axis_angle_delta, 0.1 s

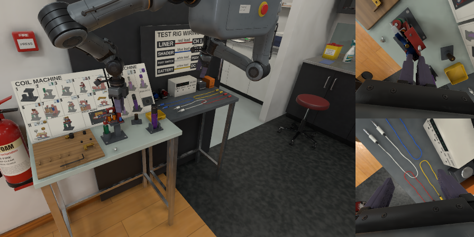R 391 -218 1098, 19 8 -98, 91 -40 14, 94. L 268 373 1038, 0 0 -100, 71 -70 0, 12. Base. Camera -601 650 1523, 70 -50 -51, -56 -83 5

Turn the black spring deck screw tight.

right position: 0.0 0.0 0.0
left position: 0.3 -0.2 0.0; rotation: 0.01 0.00 1.00 26.0
base: 0.0 0.0 0.0
